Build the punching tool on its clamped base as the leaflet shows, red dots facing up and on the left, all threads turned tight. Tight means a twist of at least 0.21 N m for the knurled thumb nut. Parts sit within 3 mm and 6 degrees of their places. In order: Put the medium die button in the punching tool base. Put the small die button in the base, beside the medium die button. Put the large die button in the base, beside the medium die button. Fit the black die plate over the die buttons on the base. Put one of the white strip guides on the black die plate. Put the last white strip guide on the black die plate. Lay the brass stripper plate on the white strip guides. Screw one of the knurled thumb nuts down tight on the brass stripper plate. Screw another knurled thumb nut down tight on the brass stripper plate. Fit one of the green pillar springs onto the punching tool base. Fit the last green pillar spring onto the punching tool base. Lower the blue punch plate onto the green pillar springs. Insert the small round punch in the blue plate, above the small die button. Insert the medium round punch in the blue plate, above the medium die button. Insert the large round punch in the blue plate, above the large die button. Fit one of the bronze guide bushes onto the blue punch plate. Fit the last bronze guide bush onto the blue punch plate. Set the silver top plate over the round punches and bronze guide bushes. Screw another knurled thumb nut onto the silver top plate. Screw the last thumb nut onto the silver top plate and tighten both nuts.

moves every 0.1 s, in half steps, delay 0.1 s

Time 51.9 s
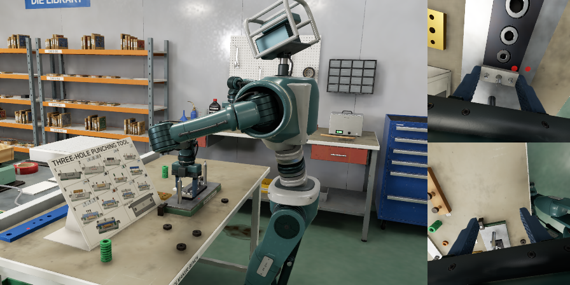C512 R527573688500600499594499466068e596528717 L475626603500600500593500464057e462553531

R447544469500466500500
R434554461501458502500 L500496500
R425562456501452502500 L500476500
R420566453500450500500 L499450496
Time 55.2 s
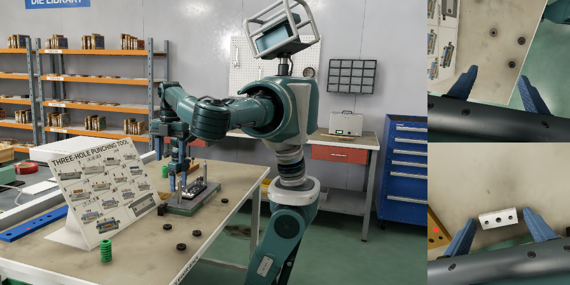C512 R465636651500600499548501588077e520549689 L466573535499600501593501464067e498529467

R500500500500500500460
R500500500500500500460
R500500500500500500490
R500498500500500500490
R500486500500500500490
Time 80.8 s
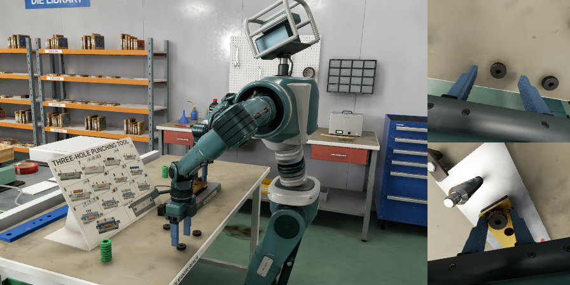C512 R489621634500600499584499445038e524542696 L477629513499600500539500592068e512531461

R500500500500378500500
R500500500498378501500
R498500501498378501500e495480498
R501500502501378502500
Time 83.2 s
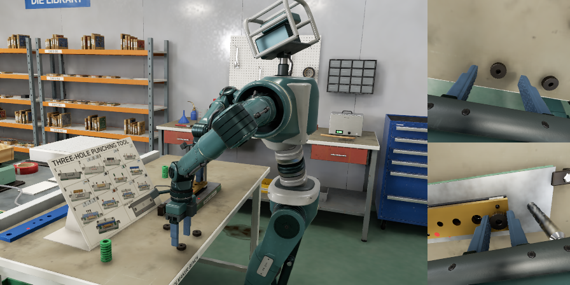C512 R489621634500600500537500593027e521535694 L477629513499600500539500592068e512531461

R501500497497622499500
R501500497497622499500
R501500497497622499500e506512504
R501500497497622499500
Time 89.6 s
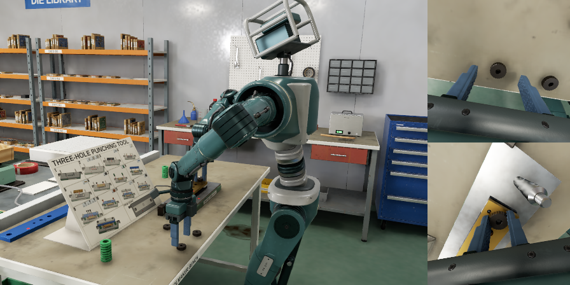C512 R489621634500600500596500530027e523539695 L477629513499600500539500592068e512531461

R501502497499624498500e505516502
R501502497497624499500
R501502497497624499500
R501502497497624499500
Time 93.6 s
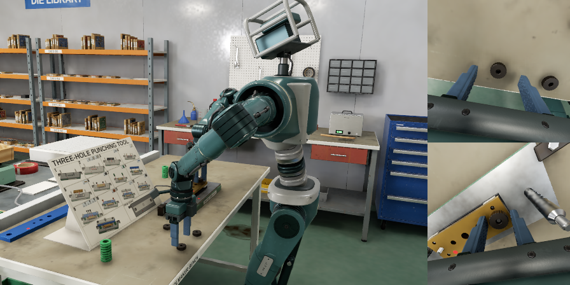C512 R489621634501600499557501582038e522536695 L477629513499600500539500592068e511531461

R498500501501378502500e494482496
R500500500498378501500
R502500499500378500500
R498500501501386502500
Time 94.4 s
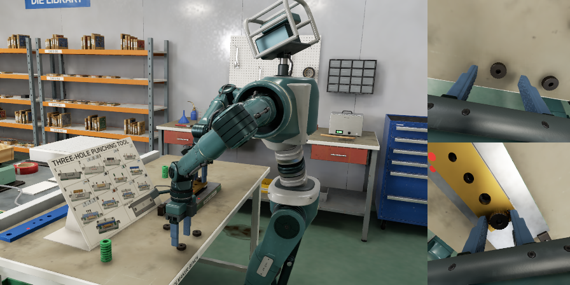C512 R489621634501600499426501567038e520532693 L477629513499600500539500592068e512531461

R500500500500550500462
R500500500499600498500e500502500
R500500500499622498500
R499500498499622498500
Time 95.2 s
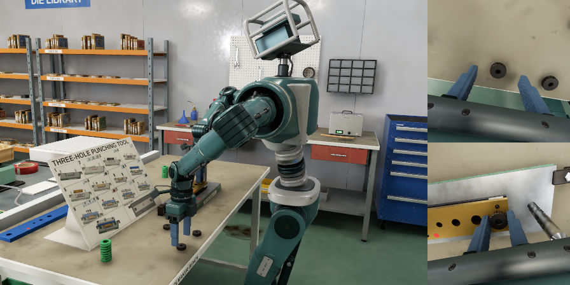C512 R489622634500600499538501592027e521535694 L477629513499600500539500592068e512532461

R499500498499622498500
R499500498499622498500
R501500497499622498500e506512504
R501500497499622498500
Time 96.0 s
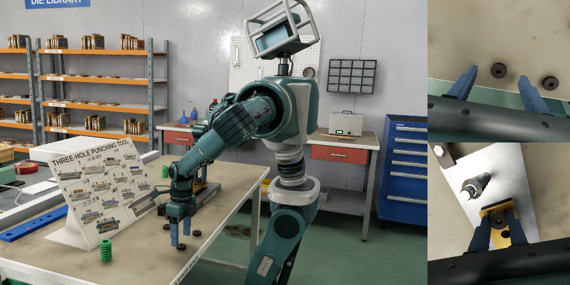C512 R489622634500600500583500445027e524543696 L476629513499600500539500592068e512531461

R501500497497622499500
R501500497497624499500
R501500497497622499500e507516502
R501500497497624499500
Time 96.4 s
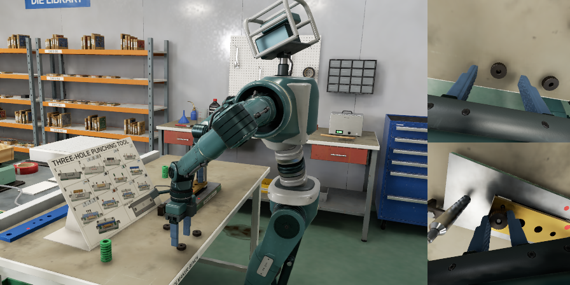C512 R489622634500600500510500400027e526547696 L476629513499600500539500592068e512531461

R501500497497624499500
R501500497497622499500
R501500497497622499500
R501500497497624499500e509520501
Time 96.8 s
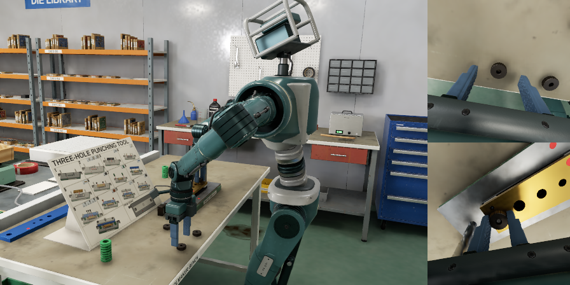C512 R489622634500600500429500430027e527551696 L476629513499600500539500592068e512531461

R501500497499622498500
R501500497499612498500
R501500497499574498500
R501500497499530498500
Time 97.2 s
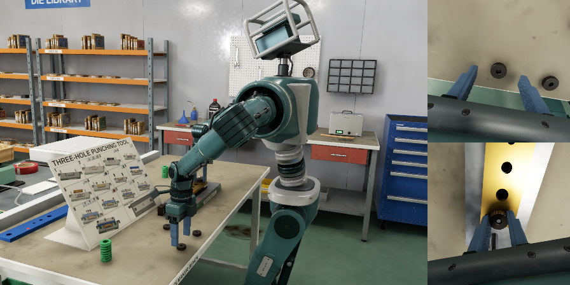C512 R489622634500600499400500508027e529555696 L476629513499600500539500592068e512531461

hold
hold
R501500497500452500511
R501500497498404501500
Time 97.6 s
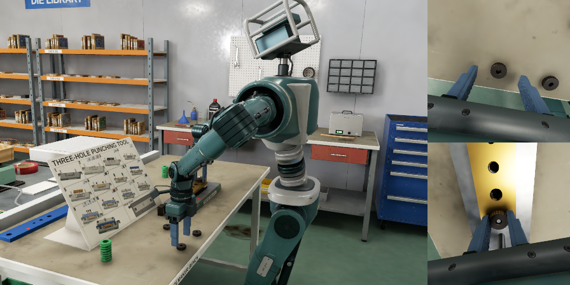C512 R489622634500600499402500522027e529556696 L476629513499600500539500592068e512531461

R500500500500382500500e490474502
R501500502500380500500
R500500500500380500500
R500500500500382500500
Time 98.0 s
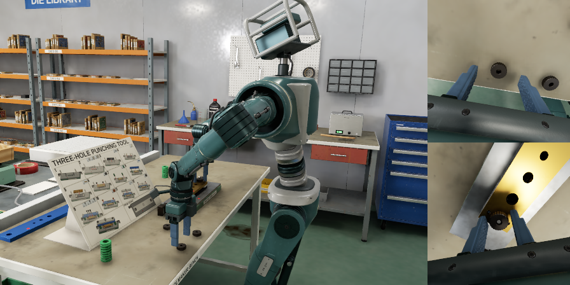C512 R489622634500600499414500448038e528552697 L476629513499600500539500592068e512531461

R498500501501382502500e492476501
R500500500498384501500
R500500500500382500500
R500500500501380502500
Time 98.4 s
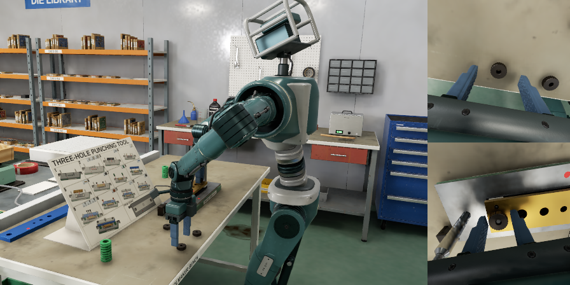C512 R489622634501600499482499402038e526548696 L476629513499600500539500592068e512531461

R500500500501382502500
R500500500500382500500e490476497
R500500500500382500500
R500500500500382500500
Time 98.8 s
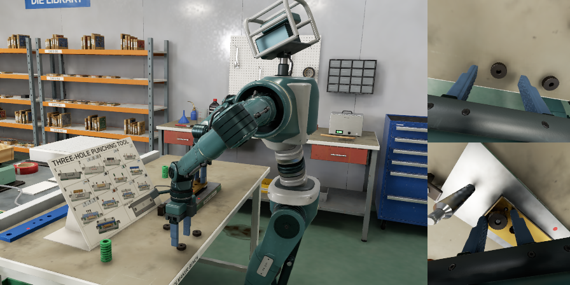C512 R489622634500600499564499423038e524544696 L477629513499600500539500592068e512531461

R500500500500380500500
R500498500498382501500
R500498500498382501500
R500500500500382500500e492480495
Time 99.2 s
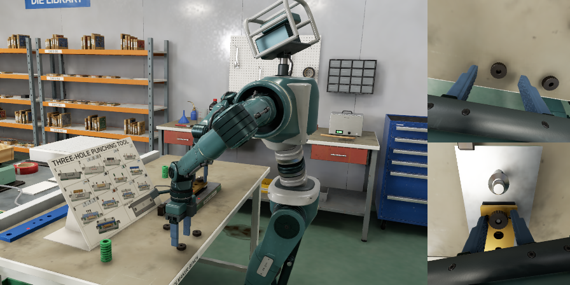C512 R489622633500600499600500497038e523540695 L476629513499600500539500592068e512531461

R500500500501382502500
R500500500501384502500
R500500500500382500500
R500500500500380500500
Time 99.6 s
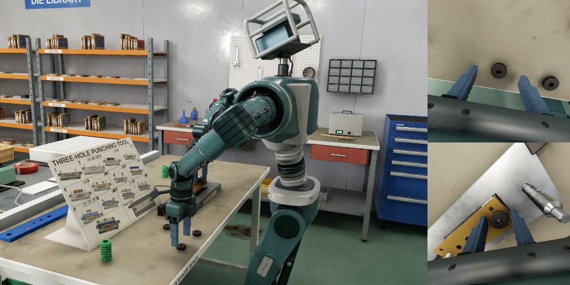C512 R489622634500600499568501573038e522537695 L476629513499600500539500592068e512531461

R498500501500382500500
R500500500500380500500e493484494
R500500500501380502500
R500500500501390502500
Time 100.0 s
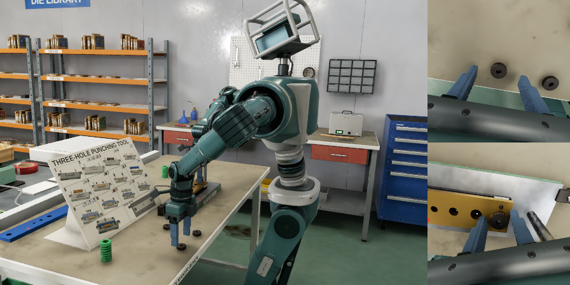C512 R489622634501600499488501599038e521534694 L476629513499600500539500592068e512531461

R500500500500430500500
R500500500500472500500
hold
hold
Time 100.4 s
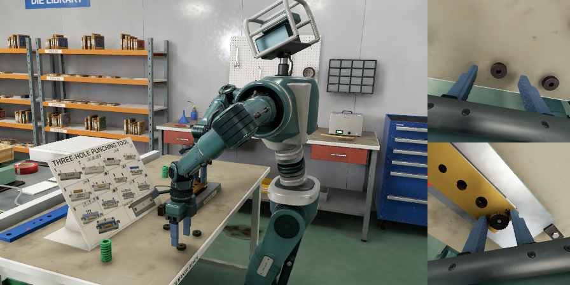C512 R489622634500600499440501580038e520533693 L476629513499600500539500592068e512531461

R500500500500548500462 L502516499500500500480
R500500500499596498500e503508503 L502532499
R500500500499616498500 L502534499
R501500497499618498500 L502526499
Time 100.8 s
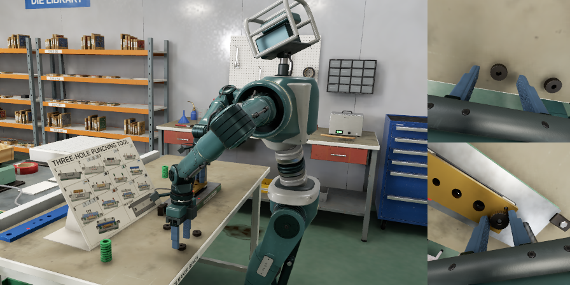C512 R489622634500600499468501595029e521533693 L477632513499600500539500592058e510532462

R501500497500620500500 L502514499
R501500497500620500500e503510503
R501500497499618498500
R501500497499618498500
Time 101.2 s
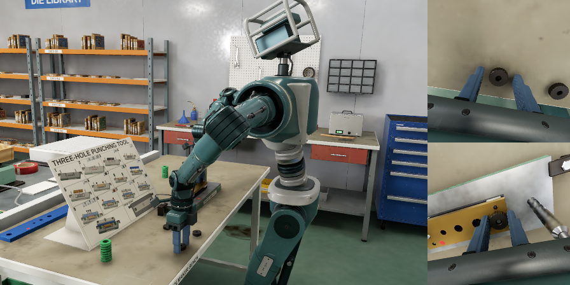C512 R489622634500600499551501586028e522536694 L477636513499600500539500592048e508533463

R501500497499618498500
R501500497499618498500
R501500497499620498500
R501500497499620498500e506512504
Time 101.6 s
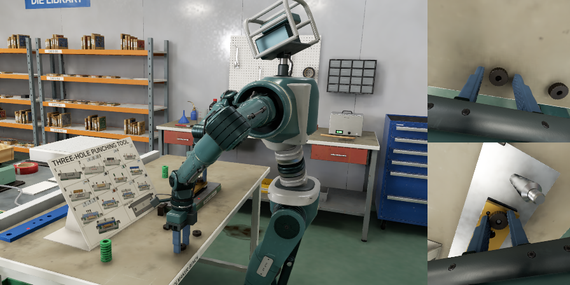C512 R489622634500600499598500518028e523540695 L477636513499600500539500592048e508533463

R501500497499620498500
R501500497499618498500
R501500497499618498500
R501500497497618499500
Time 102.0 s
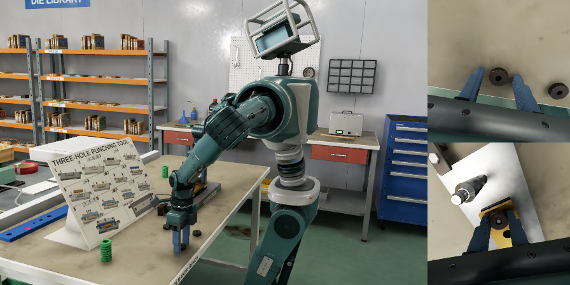C512 R489622634500600499578499437028e524543696 L477636513499600500539500592048e508533463

R501500497497618499500e507516502
R501500497499620498500
R501500497499620498500
R501502497499620498500
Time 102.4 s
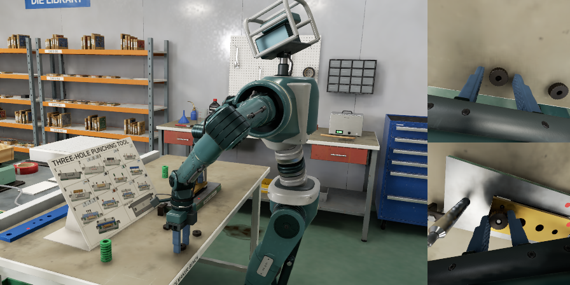C512 R489622634500600499505499400029e525546696 L477636513499600500539500592048e508533463

R501502497498620501500
R501502497500614500500e507518502
R499502498500574500500
hold
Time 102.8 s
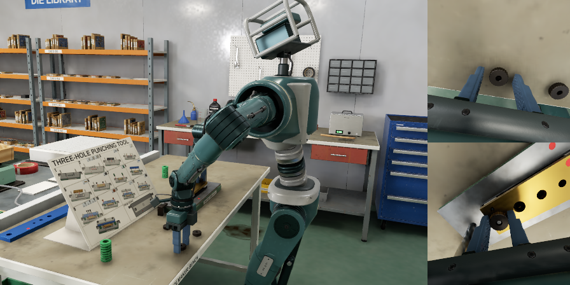C512 R489622634500600499429500429029e527551696 L477636512499600500539500592048e508533463

R500500500
hold
R500500500500510500500
R500500500500546500500
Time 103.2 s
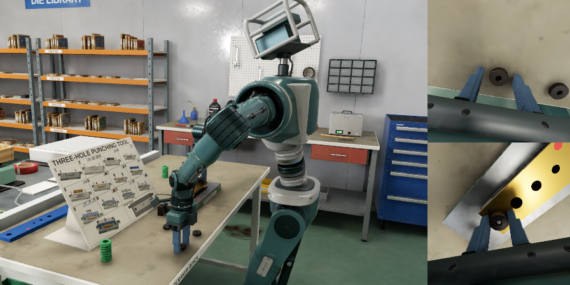C512 R489622634500600499421500439029e527551696 L477636512499600500539500592048e508533463

R500500500500578500500
R500500500499562498500
hold
R501500502500504500500
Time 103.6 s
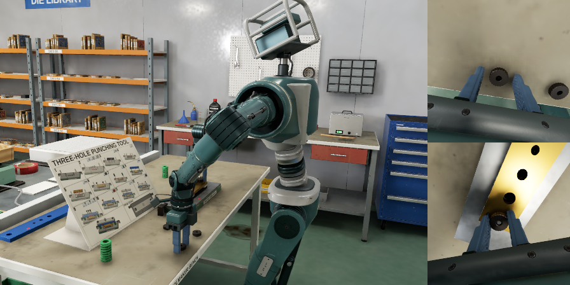C512 R489622633501600499404500473027e528554696 L477636512499600500539500592048e508533462

hold
hold
R501500502500500500525 L500500500500500500460
L500500500500500500460
L500500500500500500460
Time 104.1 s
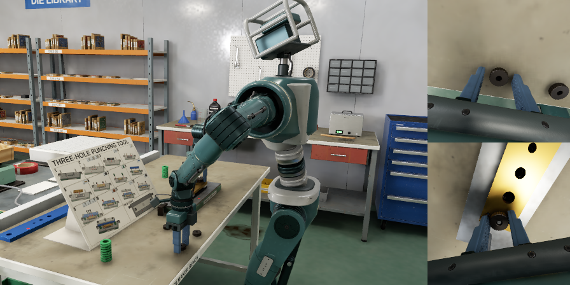C512 R489622634501600499403500475035e528554696 L477636512499600500539500592041e508533462

L500500500500500500464
hold
hold
R500496500 L500498500
R500476500 L501488502
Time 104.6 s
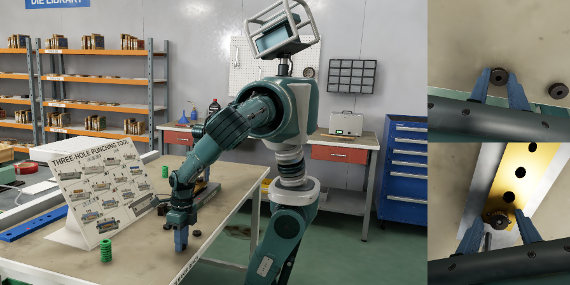C512 R489622634501600499403500475052e529554696 L477636512499600500539500592028e508533463

R500452500 L503476507500496500500
R498428501e495460508 L508462527500490500500
R496414506500498500500 L517452549500482500500
R483420522500488500500 L524450574500472500500
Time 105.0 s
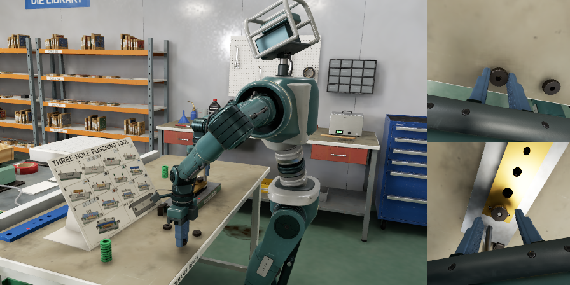C512 R489613634501600499403500475052e528549698 L478631515499600500535500594028e509532462

R470438539500476500500 L527456593500464500500
R453462563502464499500 L525464604500460500500
R444482577502456499500 L521470605499458498500e405522553
R436500584503452501500 L517474607499456498500
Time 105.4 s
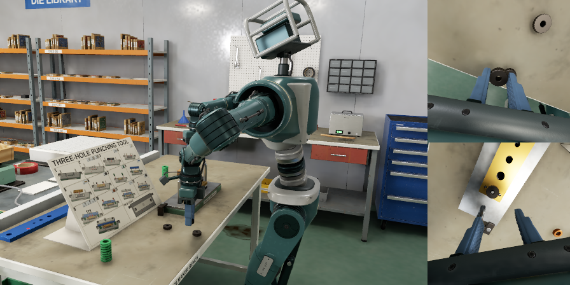C512 R483599641500600499408500460052e529541701 L483622533499600500513500599028e500535466

R437512586501452502500 L511476607500456500500
R437520586501450502500 L507478609502456499500
R436524584501450502500 L503478608502456499500e416516600
R438528584503450501500 L496476607500454500500
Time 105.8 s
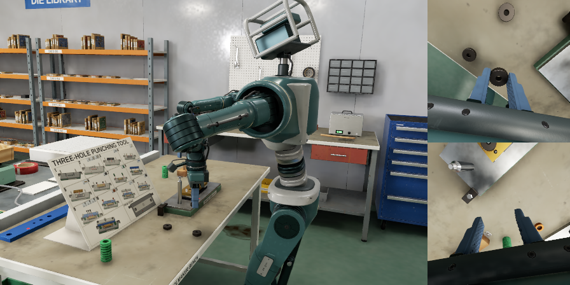C512 R470601659500600500428500431052e531540702 L486616556500600500481500598028e479540484

R438530584501450504500 L488476609500454500500
R436534584501450504500 L482478610500454500500
R437534582501452504500 L477482607502456499500
R441540576501454502500 L471490603503456501500
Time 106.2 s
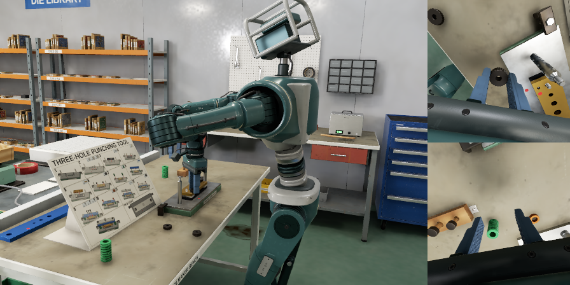C512 R456607677499600500457499410052e528542699 L484612578500600500451500587028e465543507

R447544569501458502500 L469498598501458502500e481508591
R463548548501470502500 L471512582500466500500e489510577
R478544527503484503500 L474526561502474499500e496512557
R490530508503492501500 L484534532503484501500e502520529
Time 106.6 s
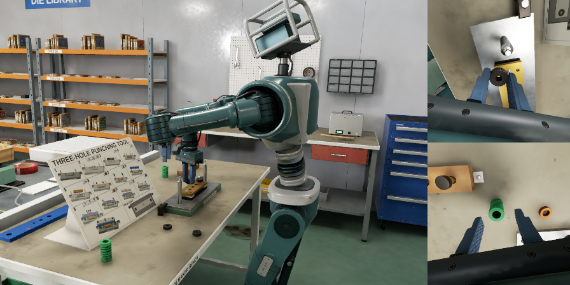C512 R446616691498600499484498401052e520546691 L477611599500600500427501569028e461546526

L494530511
R499500498501500502500 L499518503
R500500500 L500506500
hold
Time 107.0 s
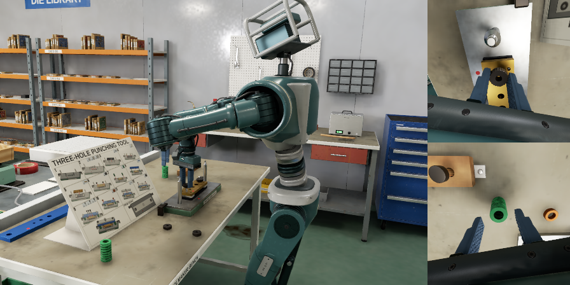C512 R444619692497600500487499401052e519548689 L475617603500600501423500563028e461549530

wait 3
L500500500
hold
L501500497
hold
hold
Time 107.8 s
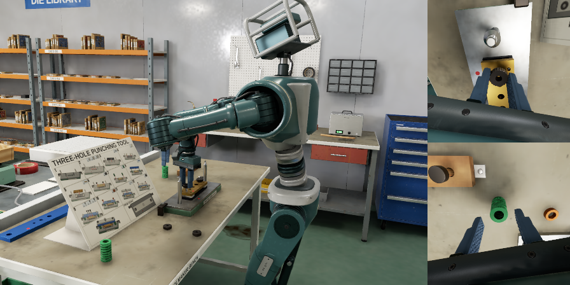C512 R444620692497600500487500401052e519548689 L476617603500600501423499564028e461549530

hold
L499500503497500499500
hold
L499502503
L500506500
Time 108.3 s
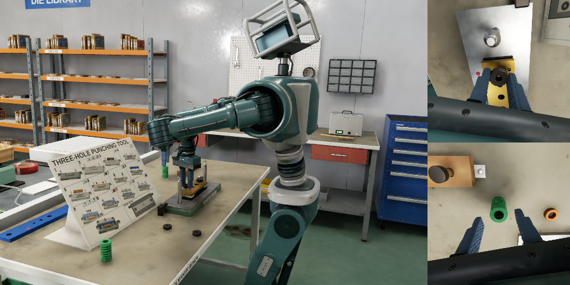C512 R444620692497600500487500401052e519548689 L475617603500600500423501563028e461549531

L500508500
L500508500
L501510502
L500512500
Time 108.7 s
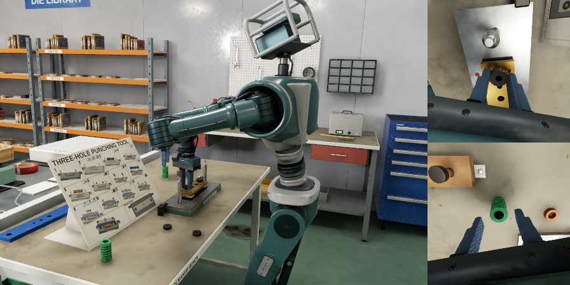C512 R444619692497600500487500401052e519548689 L475618603500600500423501563028e461550531

L500508500
hold
hold
L500502500500546500500
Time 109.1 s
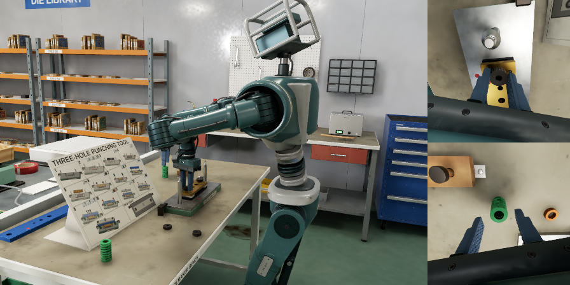C512 R444619692497600500487500401052e519548689 L476620603500600499423501564027e461550531

L500502500500596500500
L500504500501618497500
L498504501501620497500e494476507
L498504501502620499500
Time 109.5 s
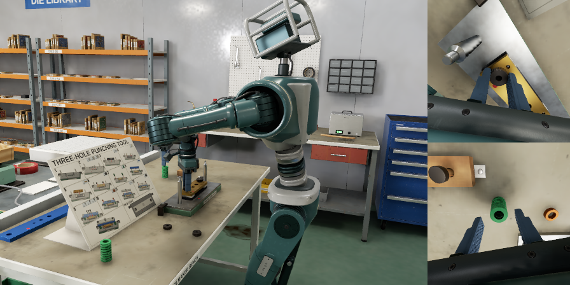C512 R444619692497600500487500401052e519548689 L476620603501600500477500597027e461548531

L498504501500620500500
L498504501500620500500
L498504501502620499500
L498504501502620499500
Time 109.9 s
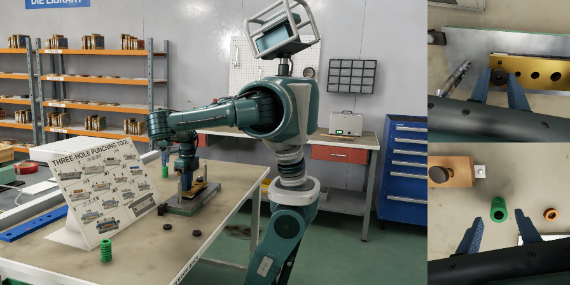C512 R444619692497600500487500401052e519548689 L476620603500600500559500581027e460544533

L498504501502620499500
L498504501501622497500e497478510
L499504503499620498500
L501504502500620500500
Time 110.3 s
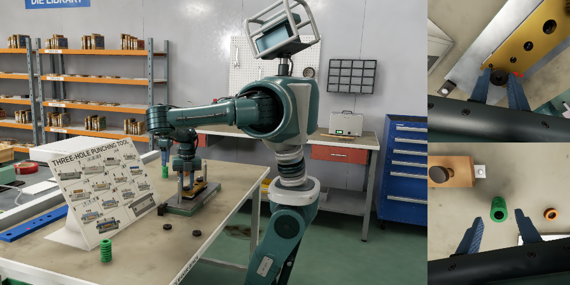C512 R444619692497600500487500401052e519548689 L476620603500600500600500506027e459540534

L501504502502620499500
L501504502501620497500
L501504502501620497500
L500504500501618497500
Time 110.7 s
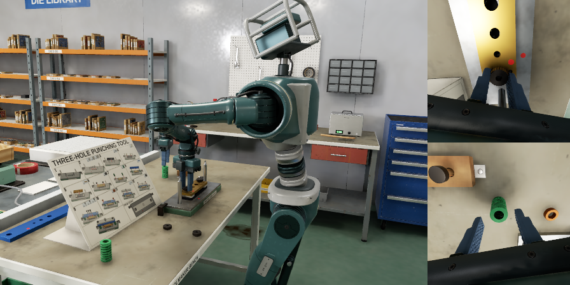C512 R444619692497600500487500401052e519548689 L475620603500600500570500428027e459537535

L500504500499620498500
L502504499499620498500e499484509
L502504499499620498500
L502504499499622498500
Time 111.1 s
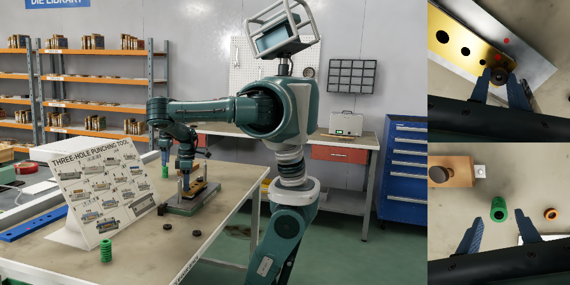C512 R444620692497600500487500401052e519548689 L475620603500600501491501400027e459535536

L502504499499620498500
L502504499499620498500
L501504497499620498500
L501504497499620498500e499486509
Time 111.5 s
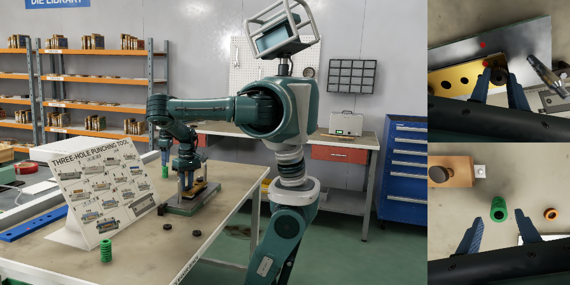C512 R444619692497600500487500401052e519548689 L475620603500600501418500443027e459532537

L501504497500612500500
L501504497500574500500
hold
hold
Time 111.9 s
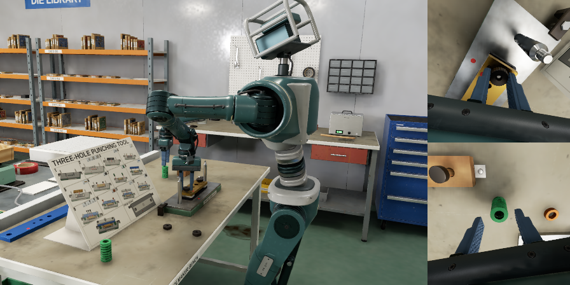C512 R444619693497600500487500401052e519548689 L476620603500600501400500503027e459530538

hold
L499504498497452499511
L499504498497402499500
L499502498500378500500
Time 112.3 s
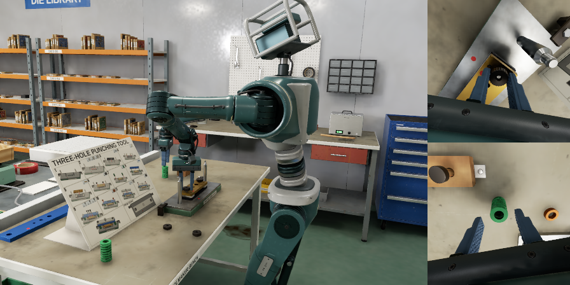C512 R444620692497600500487500401052e519548689 L475620603500600500402500482033e459530539

L500500500501376502500
L500500500500376500500e500506494
L502500499500376500500
L500498500500378500500
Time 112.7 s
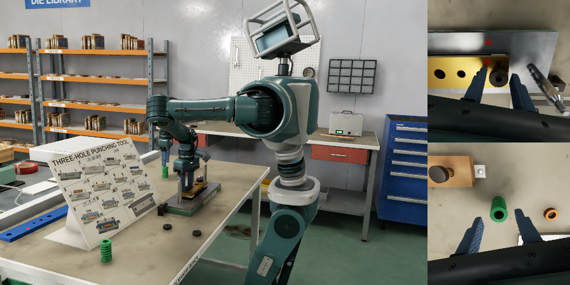C512 R444619692497600500487500401052e519548689 L475620603501600500453501412038e459533537

L500500500500378500500
L500500500500376500500
L500500500498378501500e500512496
L500500500498378501500
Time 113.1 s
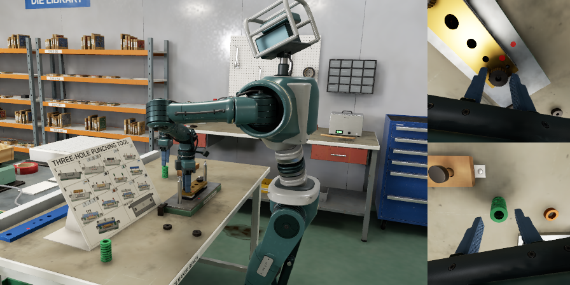C512 R444620692497600500487500401052e519548689 L475620603501600500539500408038e459536535

L500500500500376500500
L500500500501378502500e500508496
L500500500501378502500
L501500502500376500500
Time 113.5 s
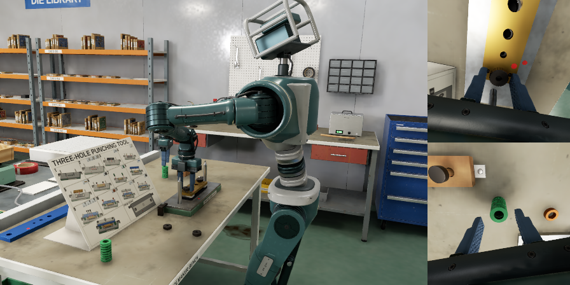C512 R444620692497600500487500401052e519548689 L475620603500600500596500471038e459538534

L500500500500376500500
L500500500498378501500
L500500500500376500500e503514497
L500502500500378500500
